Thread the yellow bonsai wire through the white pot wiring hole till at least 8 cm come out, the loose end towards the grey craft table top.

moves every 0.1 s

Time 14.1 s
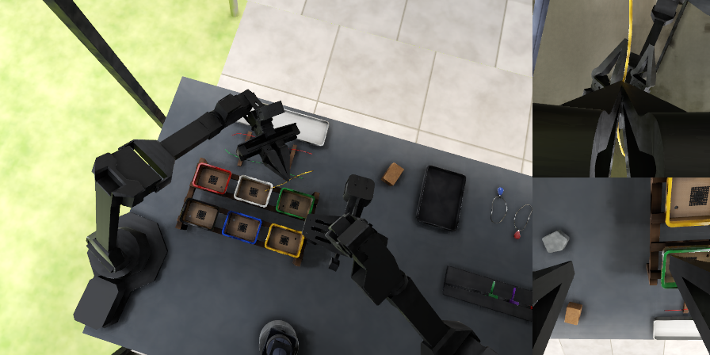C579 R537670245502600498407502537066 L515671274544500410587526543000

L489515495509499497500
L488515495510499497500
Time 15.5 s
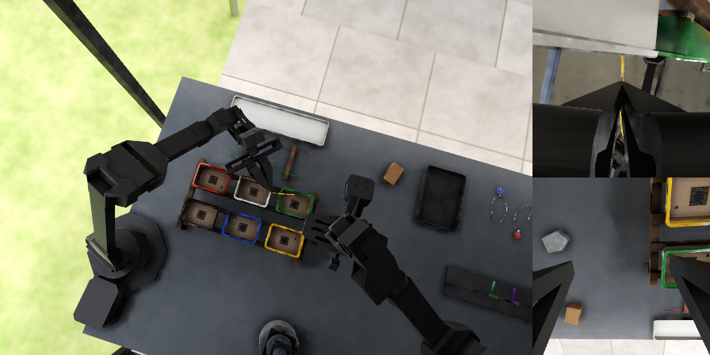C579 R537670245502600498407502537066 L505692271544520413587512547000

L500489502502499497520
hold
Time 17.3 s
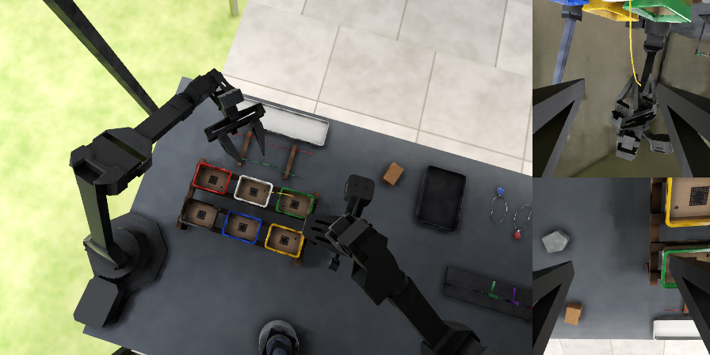C579 R537670245502600498407502537066 L495680289545520413587512547050

hold
hold
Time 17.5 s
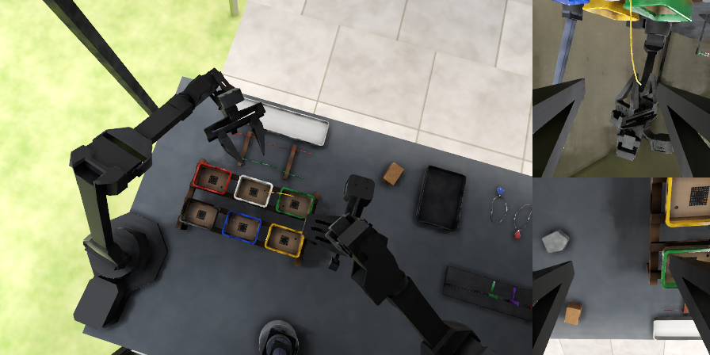C579 R537670245502600498407502537066 L495680289545520413587511547050

hold
hold
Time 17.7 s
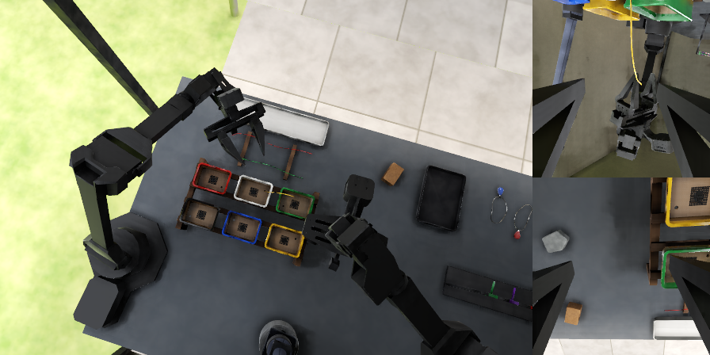C579 R537670245502600498407502537066 L495680289545520413587511547050

hold
hold
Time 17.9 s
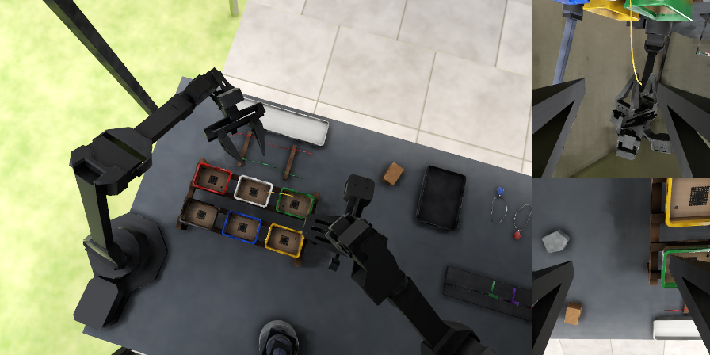C579 R537670245502600498407502537066 L495680289545520413587511547050

hold
hold
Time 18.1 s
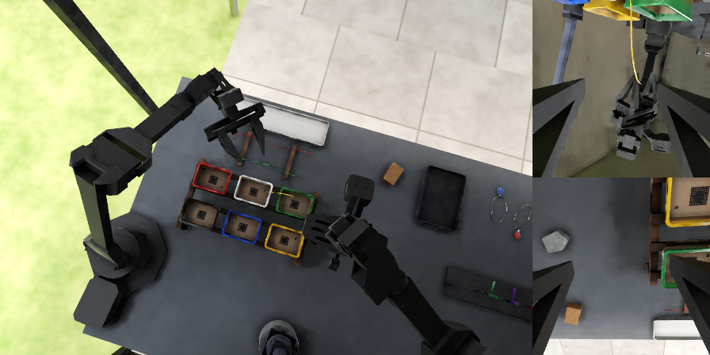C579 R537670245502600498407502537066 L495680289545520413587511547050

done
